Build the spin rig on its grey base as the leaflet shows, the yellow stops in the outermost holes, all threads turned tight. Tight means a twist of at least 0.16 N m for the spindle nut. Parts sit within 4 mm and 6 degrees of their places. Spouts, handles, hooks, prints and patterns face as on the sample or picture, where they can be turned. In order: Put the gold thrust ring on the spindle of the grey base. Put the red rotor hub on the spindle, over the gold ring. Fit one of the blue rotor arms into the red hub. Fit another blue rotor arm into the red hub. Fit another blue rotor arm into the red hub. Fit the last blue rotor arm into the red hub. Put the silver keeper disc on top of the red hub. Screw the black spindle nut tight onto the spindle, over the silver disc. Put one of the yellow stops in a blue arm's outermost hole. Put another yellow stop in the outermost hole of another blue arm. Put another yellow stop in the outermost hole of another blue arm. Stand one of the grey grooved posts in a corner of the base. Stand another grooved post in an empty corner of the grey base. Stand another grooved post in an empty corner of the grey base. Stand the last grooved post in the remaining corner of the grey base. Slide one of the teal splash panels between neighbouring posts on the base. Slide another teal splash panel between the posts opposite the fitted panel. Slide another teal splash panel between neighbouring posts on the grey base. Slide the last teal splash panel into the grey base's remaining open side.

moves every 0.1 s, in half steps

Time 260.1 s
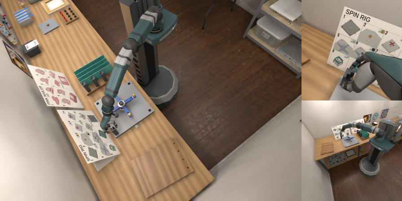C565 R417791334533592478418516444030t515516624i517577626m507543568e457714442

R502456499i498502500m500500506
R502456499m500500505
R500462500
R501480502
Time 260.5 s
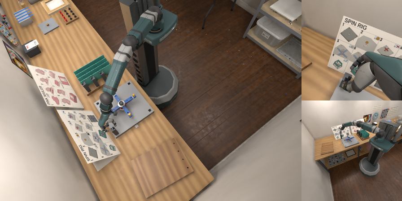C565 R418783334533592478418516444030t515516624i515577626m507543574e457708442

hold
R500500500
hold
Rt500505500i500494500
R501500498501494504500
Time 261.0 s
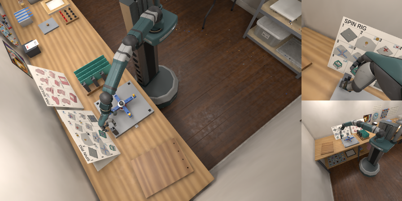C565 R417782334532592479419516444026t515518624i515574626m507543574e457707442

R501498498503486510500t500505500i500494500
R503496497504474515500t500504500i500494500
R505492495506466523500t500504500i500494500
R504492493507458527500t500504500i500494500
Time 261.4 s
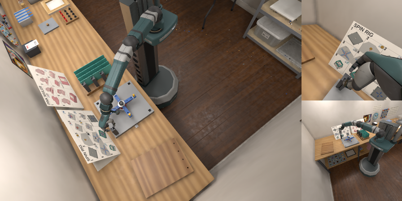C565 R418781334523597488431508428017t515523624i516567626m507543574e458708442

R506492492508454531500t500504500i500494500
R507492494508454529500t500504500i500494500
R505494497509460527500t499504500i500493500
R505496497505472519500t500504500i501493500
